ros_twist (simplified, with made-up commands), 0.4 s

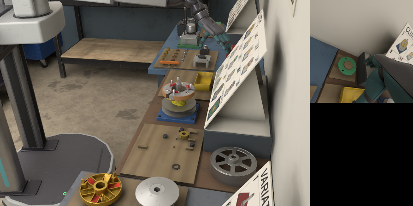R 811 -67 150, 0 -2 -100, 79 -61 1, 93, tips 15 -21 117, 21 114 113, 4 116 116, -12 117 112, -29 113 90. Base. Camera 573 -1399 660, -2 87 -50, 100 0 -4

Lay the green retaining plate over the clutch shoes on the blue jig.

twist: {linear: {x: 0.194, y: -0.010, z: -0.086}, angular: {x: 0.00, y: 0.04, z: 1.26}}
gripper: {position: 0.093}
thumb: {thumb_x: 0.000, thumb_y: 0.000, thumb_z: 0.000}
index: {index_x: 0.000, index_y: 0.000, index_z: 0.000}
middle: {middle_x: 0.000, middle_y: 0.000, middle_z: 0.000}
ring: {ring_x: 0.000, ring_y: 0.000, ring_z: 0.000}
little: {little_x: 0.000, little_y: 0.000, little_z: 0.000}
cmd_vel: {linear: {x: 0.000, y: 0.000}, angular: {z: 0.000}}
